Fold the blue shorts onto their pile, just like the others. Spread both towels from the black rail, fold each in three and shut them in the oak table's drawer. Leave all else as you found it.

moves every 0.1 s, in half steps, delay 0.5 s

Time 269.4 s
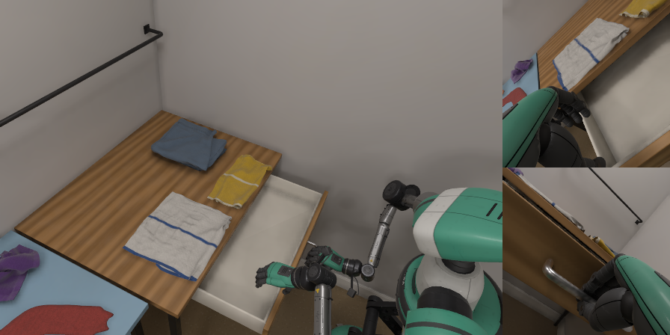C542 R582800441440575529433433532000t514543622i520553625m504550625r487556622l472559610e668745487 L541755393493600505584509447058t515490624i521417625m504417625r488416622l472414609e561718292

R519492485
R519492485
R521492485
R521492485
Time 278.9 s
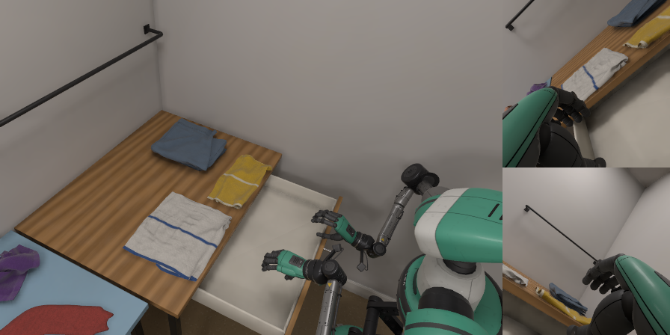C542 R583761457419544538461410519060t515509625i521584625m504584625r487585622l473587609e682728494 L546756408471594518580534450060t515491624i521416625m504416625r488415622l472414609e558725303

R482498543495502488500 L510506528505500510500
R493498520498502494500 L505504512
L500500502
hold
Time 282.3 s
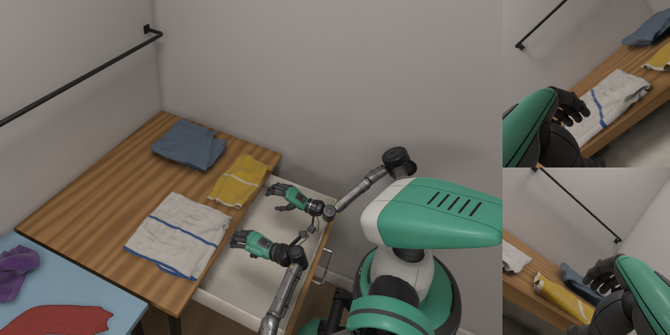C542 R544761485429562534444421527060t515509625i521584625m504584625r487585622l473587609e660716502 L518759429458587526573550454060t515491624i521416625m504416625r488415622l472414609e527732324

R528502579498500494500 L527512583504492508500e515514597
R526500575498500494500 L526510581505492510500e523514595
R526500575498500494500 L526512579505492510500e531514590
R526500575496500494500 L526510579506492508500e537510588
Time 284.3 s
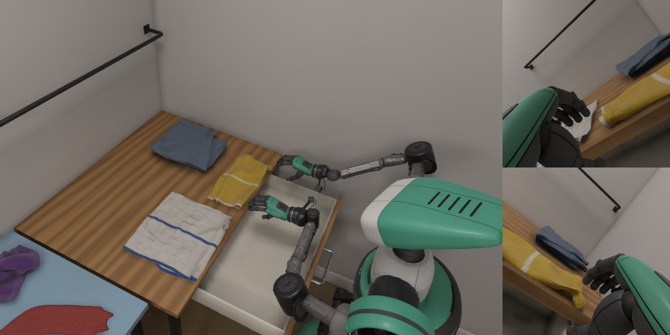C542 R558767533440574529433433532060t515509625i521584625m504584625r487585622l473587609e675703497 L533768480439574527568567471060t515491624i521416625m504416625r488415622l472414609e551742378

R455504512498494492500 L461504528498512494500
R443504515498492492500 L454506533496514492500
R445504515496492492500 L454508533496512492500r500499500l500499500
R449508519 L455512528498508494500
R455516520500498498500 L461514520
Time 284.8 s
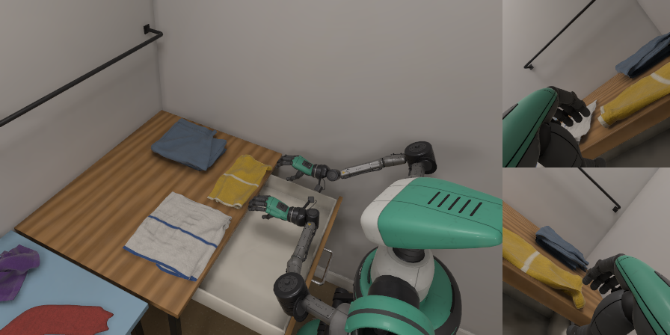C542 R558767533439574529433433532060t515509625i521584625m504584625r487585622l473587609e675703497 L533769480439574527568567470060t515491624i521416625m504416625r488415622l472414609e552742378

R471520514 L477518511
R488520505 L490520505
R498520500 L498520500e504500504
R502516500 L500518500
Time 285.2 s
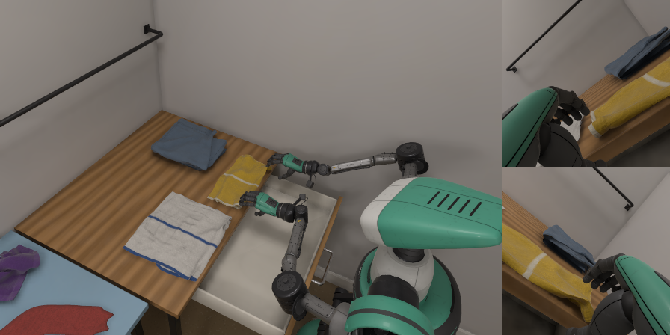C542 R547768535442578523427438529065t515507625i521587625m504587625r487588622l473590609e668708500 L524771487445578529568562462066t515493624i521413625m504412625r488413622l472410609e551740379

R500510500 L500510500
L500504500
hold
hold
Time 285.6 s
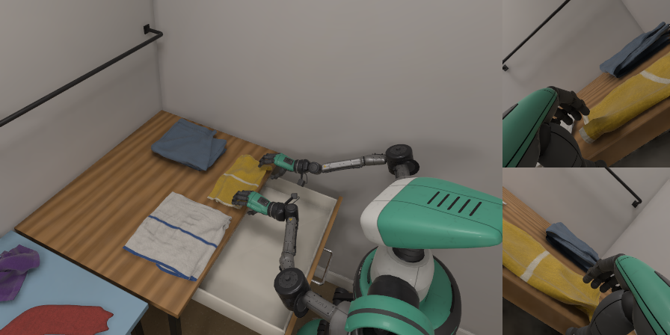C542 R540772538443579522426439529065t515507625i521587625m504587625r487588622l473590609e661713502 L518775490446579530569562461066t515494624i521413625m504412625r488412622l472410609e552739381

hold
hold
hold
R500498500 L502498498
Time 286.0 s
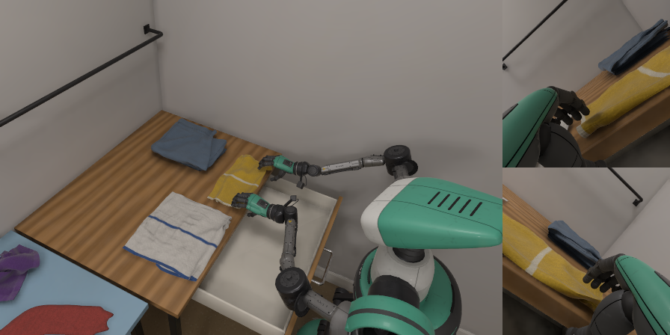C542 R540774538443579523427439529065t515507625i521587625m504587625r487588622l473590609e660714502 L518777490446579530569562461066t515494624i521413625m504412625r488412622l472410609e553739381

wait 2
R502498500
hold
R500504500 L500502500
R500512498 L500510500
R500518500 L500516500
R500520500 L500516500
R500516500 L500512500
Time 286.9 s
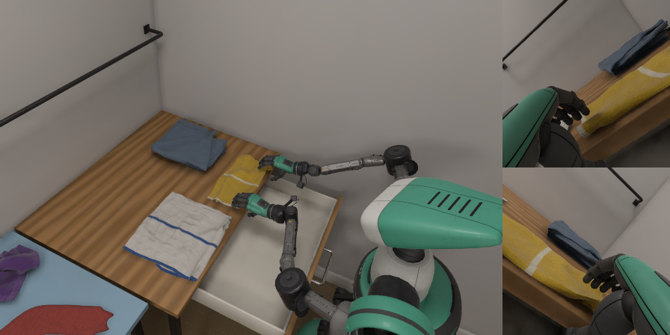C542 R540774539443579523427439529065t515507625i521587625m504587625r487588622l473590609e660713502 L518777490446579530569562461066t515494624i521413625m504412625r488412622l472410609e553739381

R500510498 L500508500
L500504500
R500500500 L500504498
R500502500 L500504498
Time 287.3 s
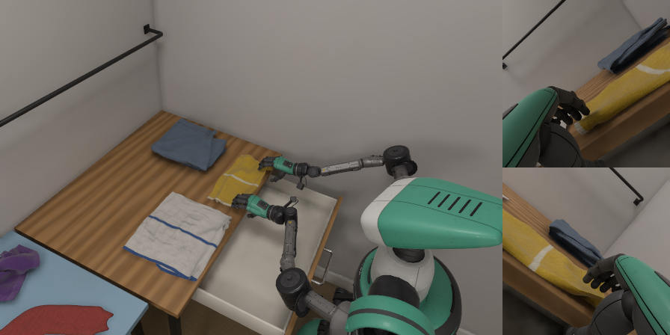C542 R540776538443579523427439529065t515507625i521587625m504587625r487588622l473590609e659714502 L518779490446579530569562462066t515494624i521413625m504412625r488412622l472410609e553740381

L500504500
R504502498 L504504498
R512502495 L510506495
R518502493 L514506493
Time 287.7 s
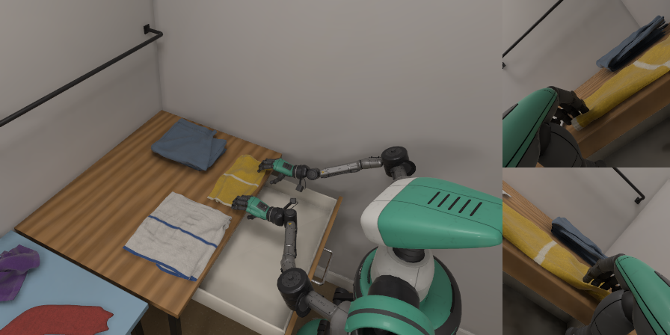C542 R540779538443579523427439529065t515507625i521587625m504587625r487588622l473590609e658715503 L518781490446579530569562461066t515494624i521413625m504412625r488412622l472410609e554741382

R518502491 L518504491
R518502491 L518506491i499503501m500502501
R518502491 L516506493
R518504491 L516504493i500505501m500504500
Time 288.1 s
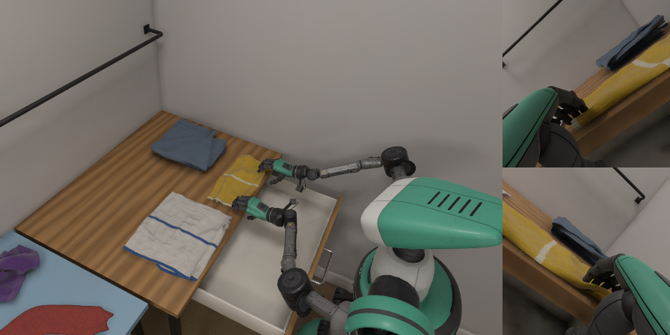C542 R540780538443579523427439529065t515507625i521587625m504587625r487588622l473590609e658715503 L519782490446579530569562461067t515494624i521412625m504412625r488412622l472410609e555741382

R518504491 L518504491i500506501
R518504491500498500500 L518506491i500507500m500505499
R518504491 L516506493i500507500m500505500
R514502493500500500500 L512506493i500507500m500505500
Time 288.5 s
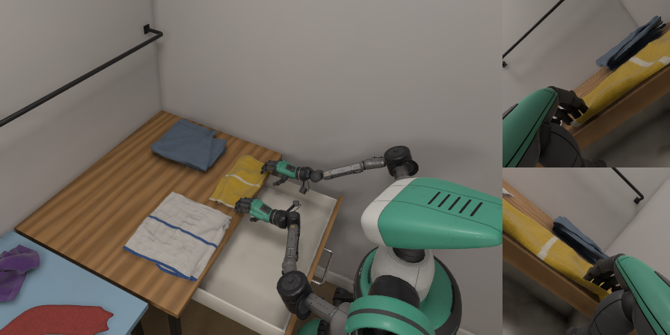C542 R544780537443579523427439529065t515507625i521587625m504587625r487588622l473590609e661714502 L522783488446578530568562462069t515494624i521410625m504410625r488412622l472410609e554743380

Rm501499500 Li500507500m500505500
Ri501498500 Li500507500
Ri501497500 Li500507500m500505500
L502506500i500507500m500506500
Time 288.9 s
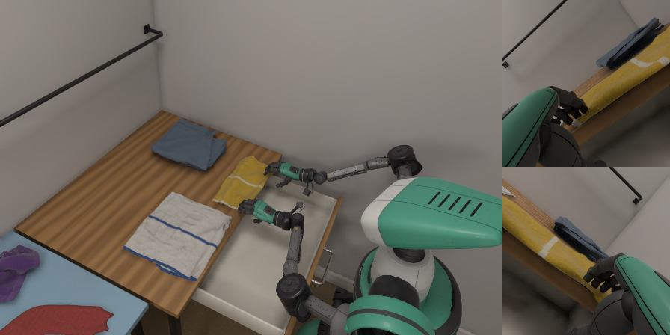C542 R548781535443579523427438529066t515507625i521588625m504588625r487588622l473590609e664712501 L525782486446578531568562462068t515494624i521410626m504411625r488412622l472410609e554744379

Rt500503500i500494500m500495500r500495500l500495500 L500506500t500494500i500502500m500502500r500505500l500506500
R498500502 L498504502i501500500m500501500
R496498502i499494500m500495500r500495500l500495500 L498502502t500495500i501500500m500500499r500505500l500505500
R496498502t500503500i499494500m500495500r500495500l500495500 L496500502t500496500i500501500m500501500r500505500l500506500
R496498502m500495500r500495500l500495500 L496498502t500496500i500501500m500500501r500505500l500506500
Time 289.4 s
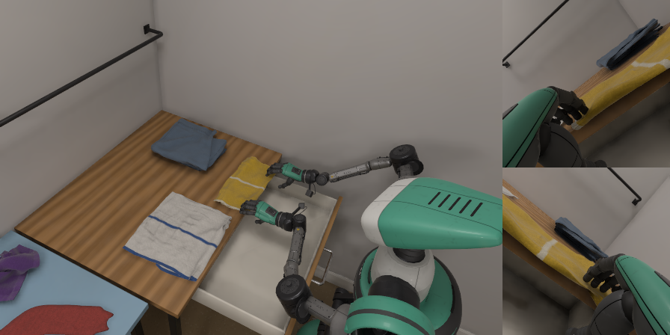C542 R550781534442579523427438529067t515506625i522588625m504588625r487588622l473590609e665711501 L527782486445578531568563462067t515494624i521412625m504412625r488412622l472410609e554744378

R496498502t500503500i500495500m500495500r500495500l500495500 L496498502t500496500r500505500l500506500
R496498502t500503500i500495500m500495500r500495500l499495500 L496496502t500496500r500505500l500506500
R496496502t500504500i500495500m500495500r500495500l500495500 L496496502t500497500r500505500l500506500
R498496502t500504500i500495500m500495500r500495500l500495500 L496496502t500497500m500500499r500505500l500506500
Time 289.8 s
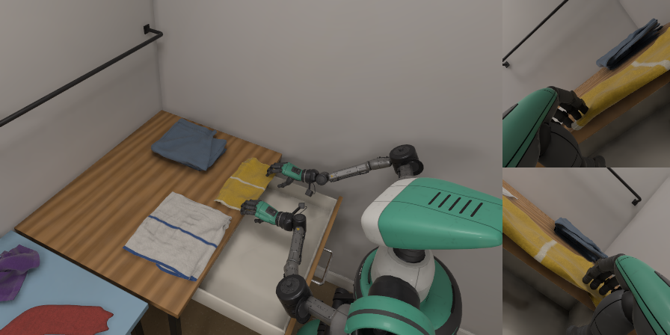C542 R549780534442579523427438529060t515509625i521585625m504584625r487582622l473583609e665712501 L527782486446578530568562462062t515488624i521411625m504412625r488418622l472417609e554744378

R498496502t500504500i500495500m500494500r500495500l500495500 L496494502t500497500r500501500l500506500
R496496502t500505500i500495500m500494500r500495500l500495500 Lt500497500r500499500l500505500
R496496502t500505500i500495500m500494500r500495500l500495500 L498494502t500497500l500505500
R496496502t500506500i500495500m500494500r500495500l500495500 L496494502t500497500l500505500
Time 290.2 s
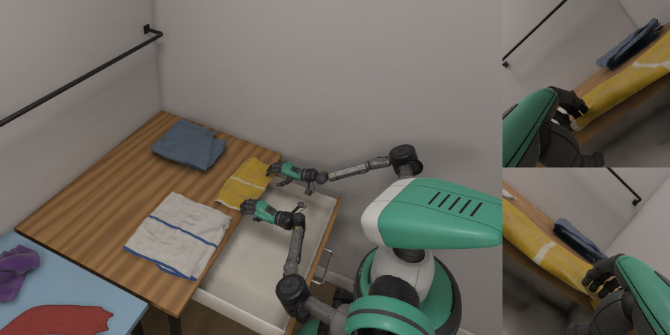C542 R549780534442579523427438529052t515513625i521581625m504580626r487576622l472576609e665712501 L526782486446579530569562462057t515483624i521412625m504412626r488425622l472425609e554744379

Rt500506500i500495500m500494500r500495500l500495500 L496494502t500497500l500505500
R498498502t500506500i500495500m500493499r500494500l500495500 L496496500t500497500l501505500
R498496502t500506500i500494500m500493499r500494500l500495500 L498496500t500497500l501505500
R496496502t500506500i500494500m500493499r500494500l500495500 L498496502t499497500l500505500
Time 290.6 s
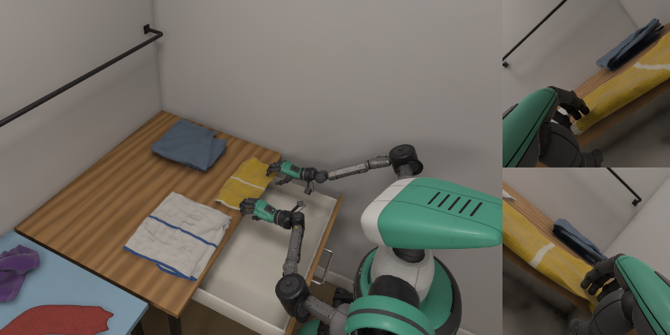C542 R548779535443579523427438529041t515518625i521575625m504574626r487570622l473570609e664711501 L525781486446579530569562461053t515480624i521412625m504412625r488426622l472433609e553743379

Rt500506500i500494500m500494500r500494500l500495500 L496494502t499497500l500505500
R498498500t500506500i500494500m500494500r500494500l500495500 L496494502t500497500l500505500
R498498500t500506500i500494500m500494500r500494499l500495500 L496496500t500497500l500505500
R496498502t500506499i500493499m500493499r500493499l500495500 L498496502t500497500l500502500
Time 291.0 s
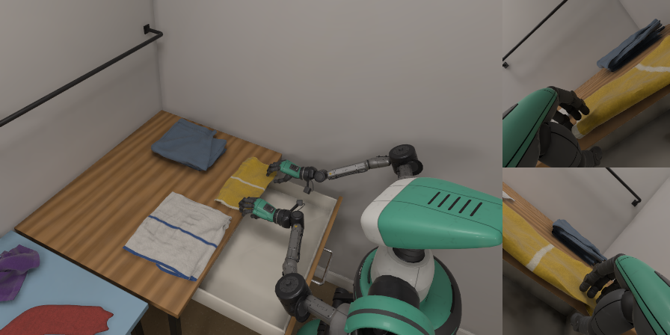C542 R547778535442579523427438529029t515525625i521570626m504568626r487563622l473563609e664711501 L524780487446579530569562461050t516476624i521412625m504412625r488426622l472439609e553743379

R496498502t500506499i500493499m500494499r500494500l500495500 L496496502t500497500
R496498502t500506500i500494500m500494500r500495500l500495500 L496494502t500497500
R496496502i500495500m500495500r500496500l500496500 Lt500497500
Rt500506500i500495500m500495500 L498496500l500503500
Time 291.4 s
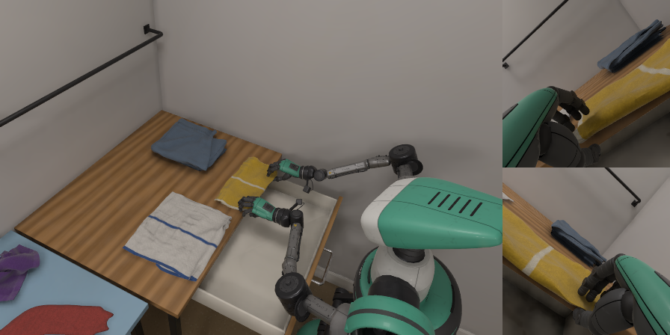C542 R547777535442579523427438529015t515533625i521563626m504562626r487556622l473557609e664711501 L524779487446579530569562461046t515473624i521412625m504412625r488426622l472446609e553743379

R498498500i500494499m500494499 Lt500498500l500504500
R498498500t500504499i500493499m500493499 Lt500497500
Rt501512496i499495498m500497498 L500498500
Rt502526490i498488495m500493496 Lt500497500
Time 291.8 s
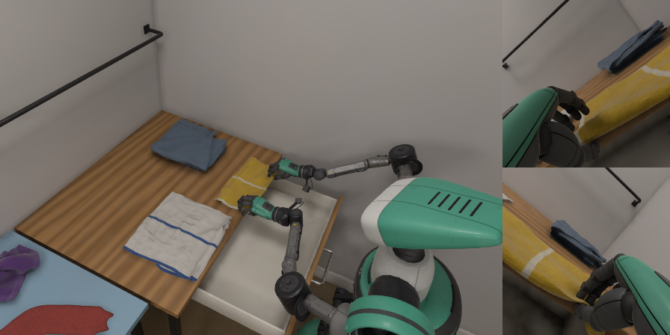C542 R546776536443579523427438529002t515537625i521555626m504555626r487549622l473551609e664712501 L523778488446579530569562461042t515469624i521412625m504412625r488426622l472447609e553742379

Rt504539483i498482492m501490494 Lt500497500
Rt505542479i498479490m501488493
Lt500497500
Lt500497500
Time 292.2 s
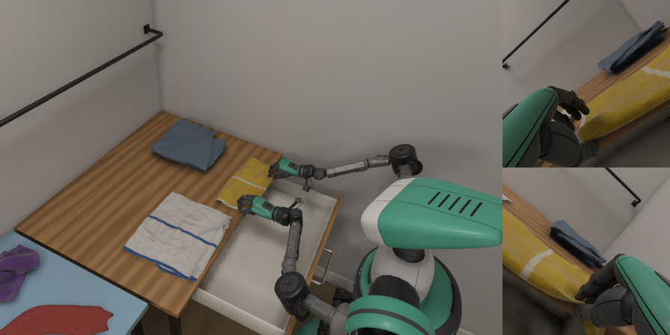C542 R546776536443579523427438529001t515536626i522552626m504551627r487547622l473549609e664711501 L523778488446579530569562461039t515466624i521412625m504412625r488426622l472451609e553742379

hold
Lt499497500
R498500500 Lt499497500
Lt500497500
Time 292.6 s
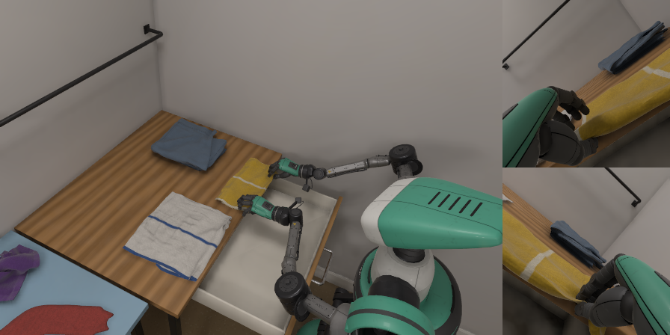C542 R546776536443579523427438529000t515539626i521553626m504553627r487547622l473549609e664711501 L523777487446579530569562461036t515463624i521412625m504412625r488426622l472451609e553742379

Lt500495500
hold
hold
Li500502500r500493500l499496501
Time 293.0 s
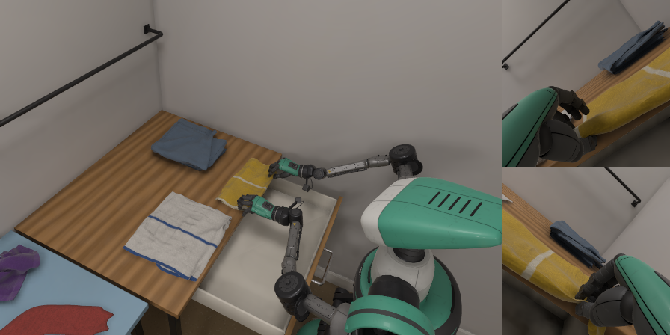C542 R546776536443579523427438529000t514540626i522553626m503553626r487547622l473549609e664711501 L523777488446579530569562461033t515460624i521412625m504412625r488426622l472451609e553742379

Lt501494497i500506500m500503500l498474502
Lt501492497i500508500m500505500r500497500l501467500
Lt501491497i500507500m500505500r500501500l502476498
Lt500496499i500502500m500502500r500501500
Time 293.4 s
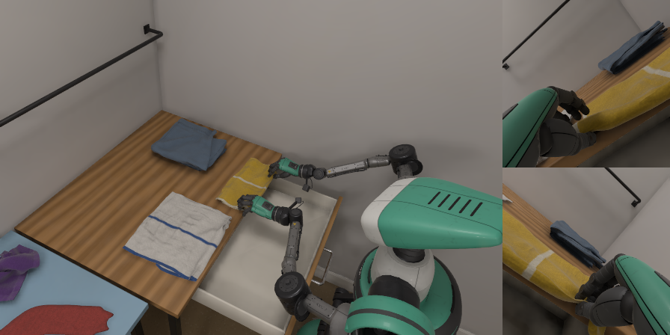C542 R546775536443579523427438529000t514540626i522553626m503553626r487547622l473549609e664711501 L523777488446579530569562461029t515455625i521412625m504412625r488426622l472451609e553742379

Lr500501500
Lt500498499r500501500
Lt500497499i500501500m500501500
Lt500496498i500502500
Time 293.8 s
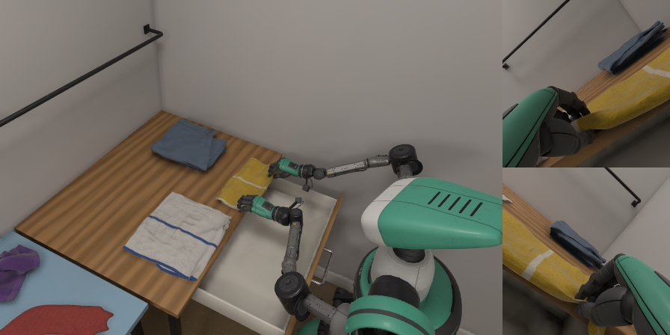C542 R546775536443579523427438529000t514540626i522553626m503553626r487547622l473549609e664711501 L523777487446579530569562461019t515451623i521419625m504415625r488420622l471423611e553742379

Lt500494498
Lt501495498i499502500m500501500
Lt501496499i499503500m500502500l500501500
Lt501496499i500503500r500502500
Lt500495498i500506499m500504499l500502500
Lt500494497i500506499m500505499r500503499l500503500
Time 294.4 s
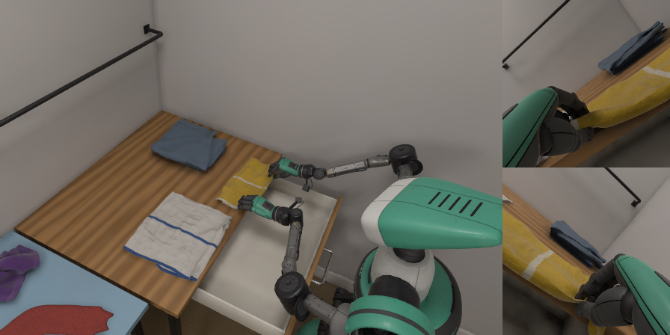C542 R546775536443579523427438529000t514540625i522553626m503553626r487547622l473549609e664711501 L523777487446579530569562461014t516447622i521421625m504417625r488421622l472418609e553742379

Lt500494497i500506499r500503499l500503500
Lt501493497i500506499m500503500
Li500507499r500502500l500502500
Lt501492496i500508499m500502500
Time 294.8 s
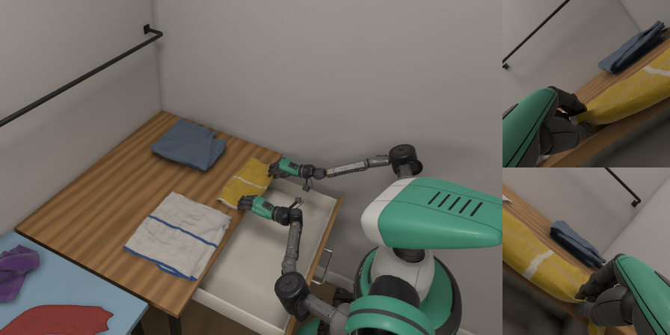C542 R546775536443579523427438529000t514540626i522553626m503553626r487547622l473549609e664711501 L523777487446579530569562461006t516442620i521423625m504419625r488422622l472419609e553742379

Lt501491495m500503500r500502500
Lt501490495i500509499r500502500
Lt501489494i500510499
Lt501488493i500511498m500503499
Lt501487492m500504499r500499500
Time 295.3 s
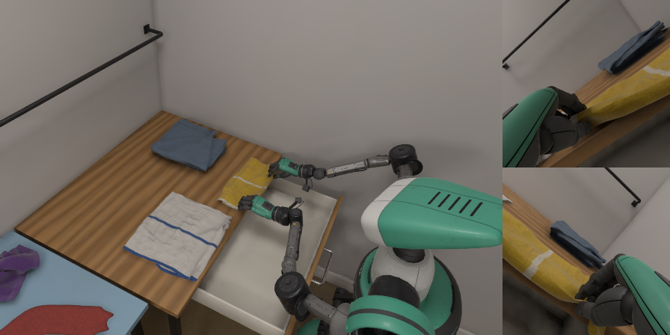C542 R546775536443579523427438529000t514540626i522553626m503553626r487547622l473549609e664711501 L523777488446579530569562461001t516440620i521425625m504423624r488426621l472423609e553742379

Lt502486492i499512498
Lt502485491i499512498m500504499
Lt502484490i499513497r500501500
Lt502483490m500504499r500502500
Lt503482489i500514497
Lt503481489i500515497m500505499r500499500
R498490500 L502494498t503481488r500497501
R496478502498500498500 L506486496500500498500t503480488i500516497r500498500
R494470502 L508480496r500501500
R494468500500500496500t506539480 L510478495500500498500r500503500
R502468498498502494500 L510472491498500496500r500502500
R508464494495502490500 L509462489496500492500r500498500e482484493
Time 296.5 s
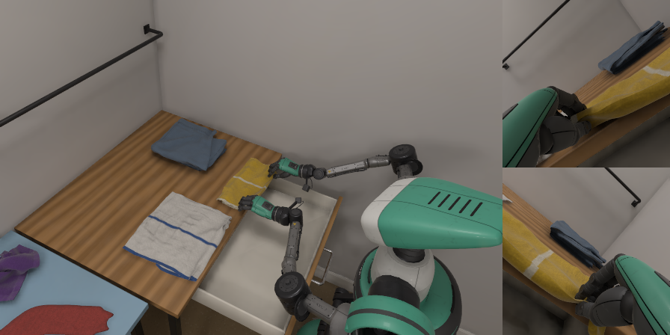C542 R546775536443579523427438529000t514540626i522553626m503553626r487547622l473549609e664711501 L523777488446579530569562461000t516439619i521424625m504425624r488429621l472424609e553742379

R511462489495500488500 L511458489493500490500e476474495
R511462487495500488500 L513456489493500490500e476466499
R511462487495500488500 L511458487493500490500t503481487r500502500e474462499
R511460487495500488500 L511456487495500490500r500504499e476456499
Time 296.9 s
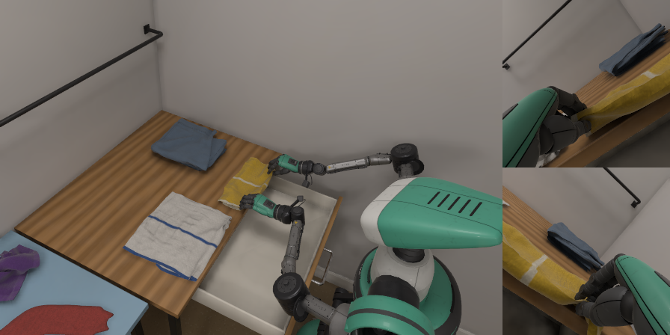C542 R545770536444580522426440529000t514540625i522553626m503553626r487547622l473549609e665710501 L524774487447579530569561461000t517438619i521424625m504425624r488428621l472424609e551742378

R509458485495498486500 L511454487493500488500r500502500e478456499
R507454484493498484500 L511450487493500486500r500498500e480452501
R507454482493498484500 L509450485491500486500r500496501e480450501
R507452484493498484500 L509448487491500486500r500498500e484450501
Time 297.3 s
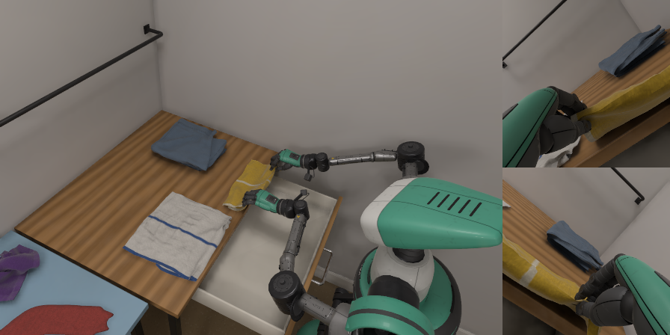C542 R547762534449584520422446531000t514540625i522553626m503553626r487547622l473549609e669706500 L527766484452584527573555459000t517438619i521424625m504425624r488427621l472424609e547737378

R509454485493500484500 L509450487493500486500r500502500e486448501
R509454485493500486500 L509452487493500486500r500504499e488448499
R505470490496500492500 L508468492495500490500r500502500e492466500
R502488496498500496500 L504486496498500496500r500498500
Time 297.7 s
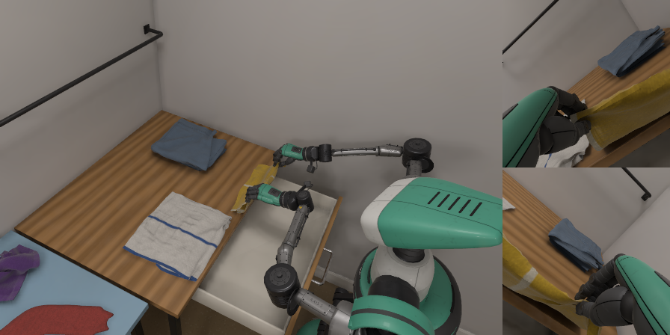C542 R549753532457589517418454533000t514540625i522553626m503553626r487547622l473549609e671701499 L530756481460589523577547457000t517438619i522424625m504425624r488429621l472424609e542727377

Lr500496501
Lr500498500
Lr500502500
L500500500r500504499
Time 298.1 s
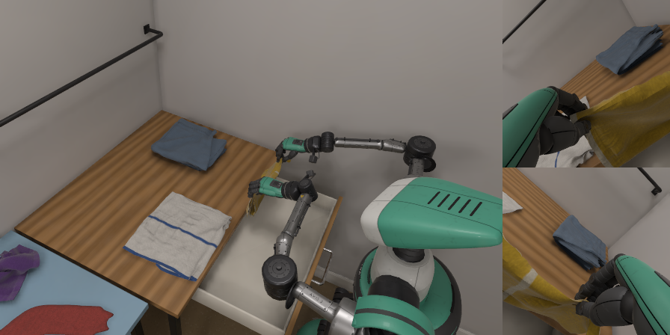C542 R551743529467593513413464534000t514540625i522553626m503553626r487547622l473549609e672698498 L532746478469593518581536454000t517438619i522424625m504425624r488429621l472424609e539716377

Lr500502500
Lr500498500
Lr500496501
Lr500498500
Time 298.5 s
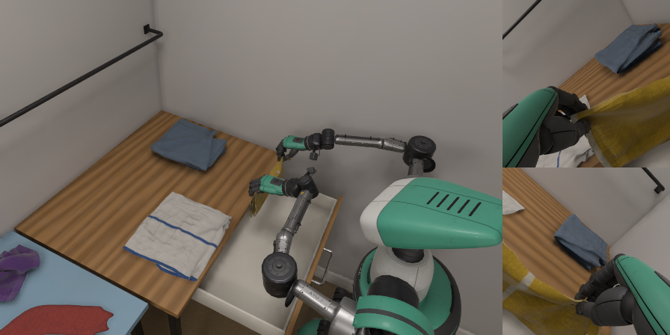C542 R552741528469594512412466534000t514540625i522553626m503553626r487547622l473549609e672698498 L532744478470594517582534454000t517438619i522424625m504425624r488426622l472424609e538715377

Lr500502500
Lr500503499
Lr500502500
Lr500498500
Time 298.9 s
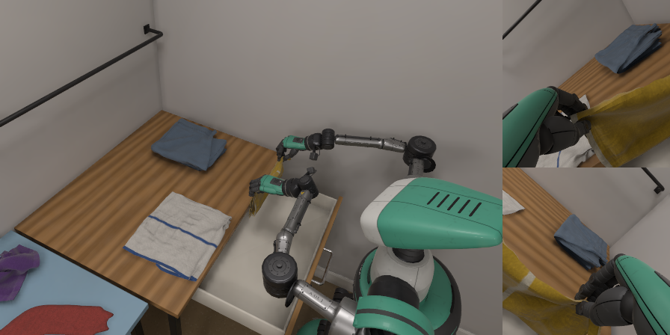C542 R552741528468594512412466534000t514540625i522553626m503553626r487547622l473549609e672698498 L532744478470594517582534454000t517438619i522424625m504425624r488429621l472424609e538715377

hold
hold
Lr500502500
Lr500504500
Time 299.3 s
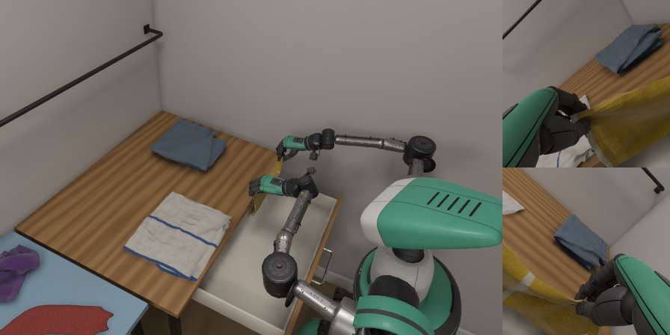C542 R552741528468594512412466534000t514540625i522553626m503553626r487547622l473549609e672698498 L532744478470594517582534454000t517438619i522424625m504425624r488429621l472424609e538715377

Lr500502500
R498512498 L498510498r500497500e500498498
R494536496500504500500 L492536498e498504494
R492554496502506502500 L488556497e498516494
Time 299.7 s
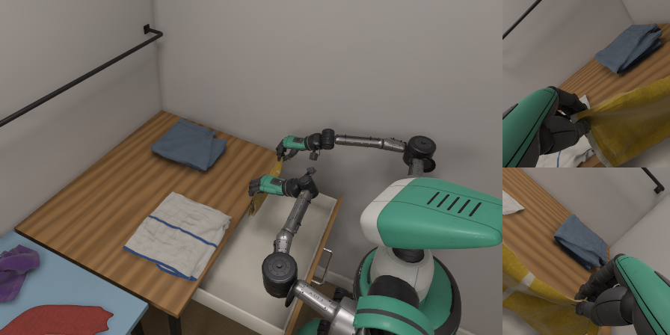C542 R552741528468594512412466534000t514540625i522553626m503553626r487547622l473549609e672698498 L532744478470594517582534454000t517438619i522424625m504425624r488427621l472424609e538715377

R490562497502508502500 L488564497r500504500e498526492
R492558496 L492560496r500504500
R496554496 L496554498r500502500
R500550498500502500500 L500550498r500496500
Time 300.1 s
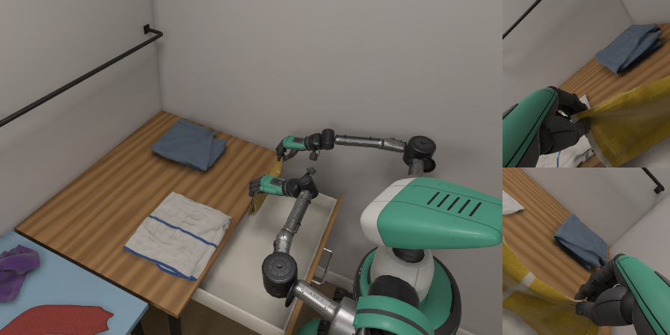C542 R552742528468594512412466534000t514540625i522553626m503553626r487547622l473549609e672699498 L532745478470594517582534454000t517438619i522424625m504425624r488429621l472424609e538715377

R502548500 L500548498
R500548500 L498548500r500498500
R498548500 L498550500r500504499e512534499
R504548500 L504548498e514544495
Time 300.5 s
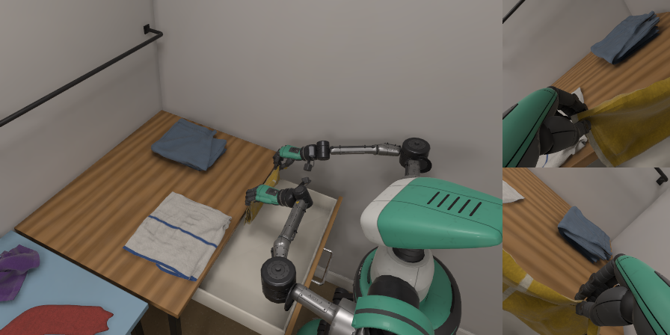C542 R549755527468594514414465538000t514540625i522553626m503553626r487547622l473549609e669702500 L530758477470594517582534454000t517438619i522424625m504425624r488430621l472424609e538719376

R514546493500500498500 L514546493498500498500r500503500e514542495
R523540489500500496500 L523540489498500496500r500498501
R525528489500500496500 L525530487498500496500r500496501
R525522489498500496500 L525522487498500496500
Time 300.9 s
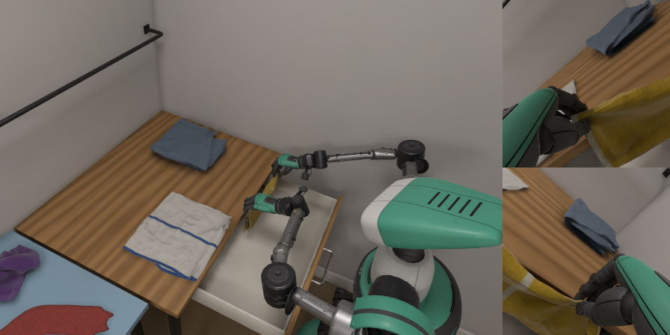C542 R549766527468594514415465539000t514540625i522553626m503553626r487547622l473549609e667706500 L529769477470594517582534454000t517438619i522424625m504425624r488426621l472424609e539724375

R525520489498500494500 L525520489498500496500r500499500
R527522486498500494500 L527522486498500496500r500503499e512528493
R531526484498500496500 L531526484498500496500e516536491
R535530484498500496500 L535532482498500496500r500502500
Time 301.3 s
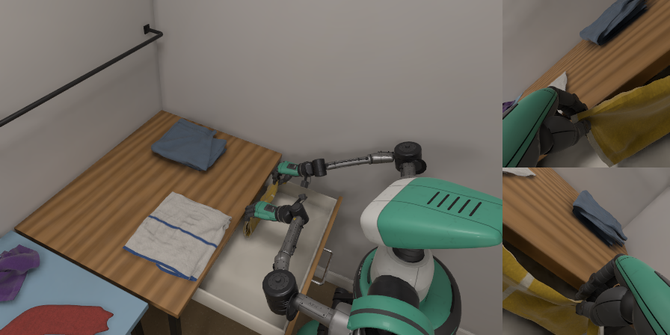C542 R551776526470594513414467539000t514540625i522553626m503553626r487547622l473549609e667707501 L532779476472595516582533454000t517438619i522424625m504425624r488429621l472424609e542733374

R537530484498500496500 L535532484496500496500r500499501
R535532484498500496500 L535532484498500496500r500498501
R533534484498500496500 L533534484498500494500r500497500e516532491
R531534484500500496500 L531536484r500498500e521538489
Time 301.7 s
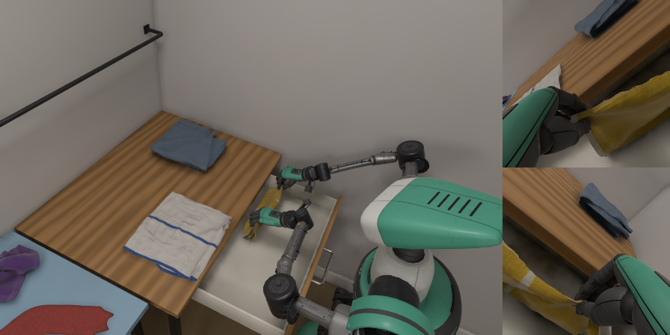C542 R557781523473596512413471539000t514540625i522553626m503553626r487547622l473549609e669705500 L538784473474595515583530453000t517438619i522424625m504425624r488427621l472424609e543737373

R531534484500500496500 L529534486498500496500r500501500
R529530486498500496500 L529530486498500496500r500504499
R525526489498500496500 L525528489498500496500r500503499e520528491
R522524491 L521524489r500499500e521532489
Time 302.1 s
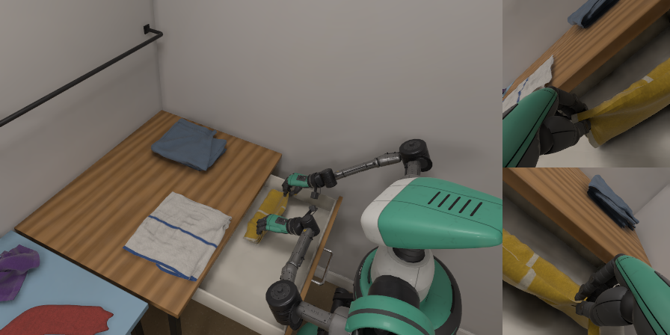C542 R565788520476596510412474539000t514540625i522553626m503553626r487547622l473549609e671703499 L545791470477596513584527453000t517438619i522424625m504425624r488428622l472424609e546742372

R520522491500502498500 L519524489498500498500r500497501
R518518491 L518518491r500498501
R516512493500500498500 L516512493r500501500
R514508495 L512508495
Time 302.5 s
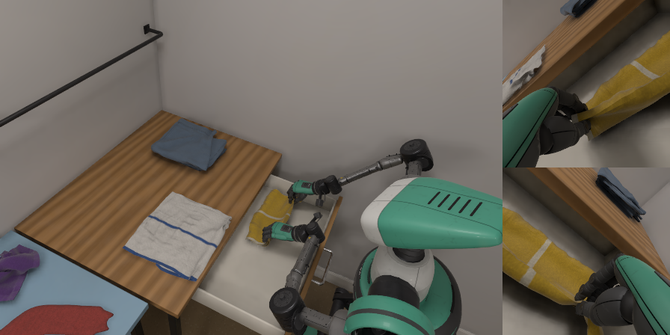C542 R571796516479597509411477540000t514540625i522553626m503553626r487547622l473549609e672703499 L552798466480597511585523452000t517438619i522424625m504425624r488428621l472424609e550749370

R510506495 L512506495r500500499
R508504496 L510506495r500498500e510512493
Lr500499500
R502500498 L500500498r500502500
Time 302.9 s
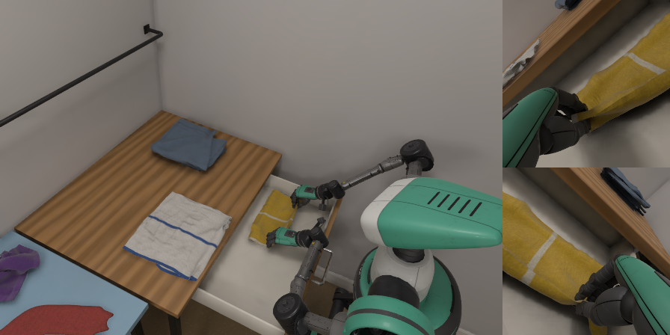C542 R576801514480598509411478540000t514540625i522553626m503553626r487547622l473549609e672703498 L556803464481598510585521452000t517438619i522424625m504425624r488427622l472424609e553754368

Lr500503500
Lr500501500
Lr500497501
Rt506538480m501488494 Lt502482489
